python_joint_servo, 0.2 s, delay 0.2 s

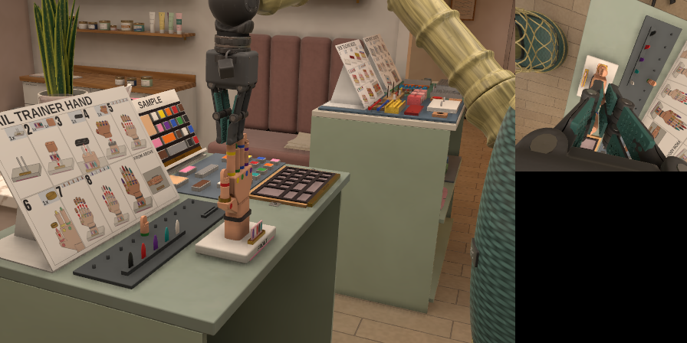R joints 140 31 60 108 -52 -79 -18, 635 -56 239, 2 0 -100, 99 -16 2, 7. Torso joints 508. Camera 367 899 481, 21 -93 -30, -97 -23 2
arm.servo_j([2.436, 0.546, 1.054, 1.891, -0.900, -1.373, -0.320])
arm.gripper.move(0.007)
torso.move(0.508)

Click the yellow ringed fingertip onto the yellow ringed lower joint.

arm.servo_j([2.440, 0.544, 1.052, 1.890, -0.896, -1.379, -0.322])
arm.gripper.move(0.000)
